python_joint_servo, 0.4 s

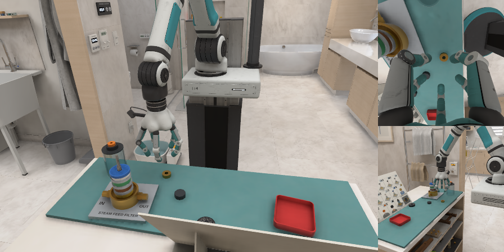R joints 13 24 120 0 36 -129, 502 -98 124, 0 0 -100, -44 90 0, 70, tips 0 -44 146, 40 -13 147, 25 34 147, -25 34 147, -41 -13 147. Torso joints 753. Base. Camera 1131 152 553, -86 -21 -46, -22 98 -4
arm.servo_j([0.222, 0.415, 2.088, 0.005, 0.634, -2.250])
arm.gripper.move(0.070)
arm.move_thumb(0.000, -0.044, 0.146)
arm.move_index(0.040, -0.013, 0.147)
arm.move_middle(0.025, 0.034, 0.147)
arm.move_ring(-0.025, 0.034, 0.147)
arm.move_little(-0.041, -0.013, 0.147)
torso.move(0.753)
base.move(0.000, 0.000, 0.000)

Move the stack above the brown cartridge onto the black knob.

arm.servo_j([0.252, 0.389, 1.890, -0.006, 0.863, -2.205])
arm.gripper.move(0.074)
arm.move_thumb(0.000, -0.045, 0.146)
arm.move_index(0.042, -0.014, 0.147)
arm.move_middle(0.026, 0.036, 0.147)
arm.move_ring(-0.026, 0.036, 0.147)
arm.move_little(-0.043, -0.014, 0.147)
